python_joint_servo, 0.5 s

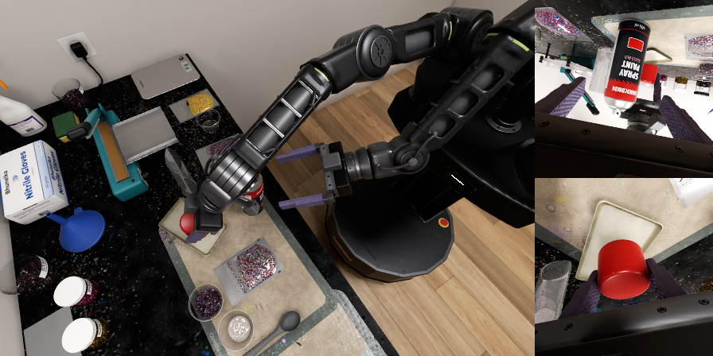R joints 1 74 21 37 -66 57 52, 809 -192 66, 45 -21 -87, 42 91 0, 65. L joints -82 68 -53 120 -3 -41 38, 579 -146 139, 81 -45 -37, 49 87 0, 110. Torso joints 541. Camera 751 80 672, -24 -42 -88, -86 51 -1
right.servo_j([0.022, 1.283, 0.370, 0.643, -1.144, 0.988, 0.909])
right.gripper.move(0.065)
left.servo_j([-1.431, 1.179, -0.926, 2.102, -0.053, -0.719, 0.670])
left.gripper.move(0.110)
torso.move(0.541)

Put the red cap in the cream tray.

right.servo_j([0.029, 1.299, 0.363, 0.642, -1.145, 0.969, 0.912])
right.gripper.move(0.055)
left.servo_j([-1.431, 1.180, -0.926, 2.101, -0.052, -0.719, 0.670])
